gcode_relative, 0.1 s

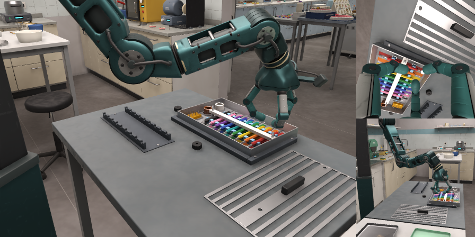R 346 -431 85, 0 0 -100, -82 57 0, 33, tips 0 -25 136, 22 12 136, -21 12 136. Base. Camera -347 -496 402, 83 38 -42, 41 -91 -2

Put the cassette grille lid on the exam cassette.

G91 G1 X-19.7 Y-8.7 Z0.5 A0.0 B0.0 C4.7 S30.2
M100 (thumb) 0.0 2.5 -1.1
M100 (index) -3.0 -2.6 -1.6
M100 (middle) 3.0 -1.6 -1.6
